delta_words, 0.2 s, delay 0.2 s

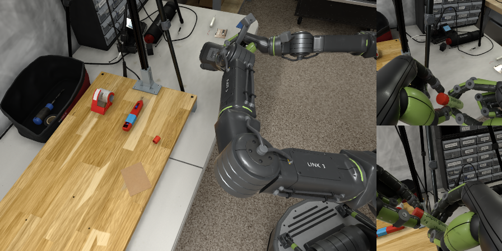R 99 643 744, -78 57 -26, -52 -34 79, 13, tips 15 33 124, 24 61 125, 6 62 125, -10 43 56, -22 42 50. L 81 614 718, 34 75 57, 86 -1 -51, 11, tips 15 -28 124, 16 -64 126, 7 -44 69, -10 -41 62, -22 -41 56. Camera 1658, -3 80 60, 100 4 0

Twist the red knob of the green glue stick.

R right 0 close 13t502519494i498490496m500491496r500500500l500500500 L right 0 close 11t499487497i501514498m500500499r500500500l501500499
